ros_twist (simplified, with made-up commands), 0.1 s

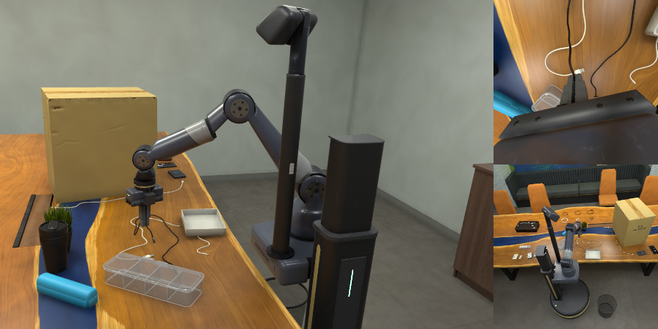R 186 540 878, 0 2 -100, 36 -93 -1, 3. Camera -1131 674 1491, 90 -33 -29, -33 -94 6

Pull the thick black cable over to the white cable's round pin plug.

twist: {linear: {x: 0.015, y: -0.244, z: 0.004}, angular: {x: -0.01, y: -0.04, z: 0.87}}
gripper: {position: 0.000}
